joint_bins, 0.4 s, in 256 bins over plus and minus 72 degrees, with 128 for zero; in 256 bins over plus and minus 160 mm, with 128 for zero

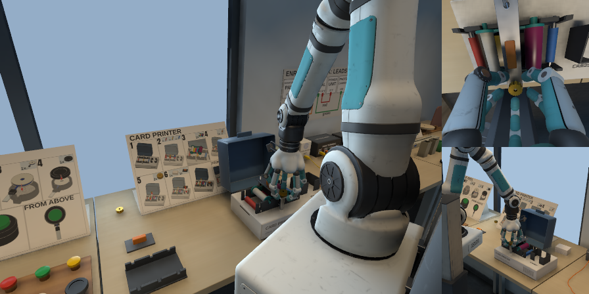R joints 39 5 142 0 32 128, 309 -202 138, 0 0 -100, -98 -21 0, 46, tips 0 -31 146, 30 -9 146, 18 25 146, -18 24 147, -29 -10 147. Torso joints 676. Base. Camera -18 434 567, 64 -67 -37, -72 -69 1

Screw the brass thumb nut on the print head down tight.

128 128 128 128 128 128 50 128 132 128 124 129 128 125 125 128 131 124 128 132 130 128 128 128 128 128
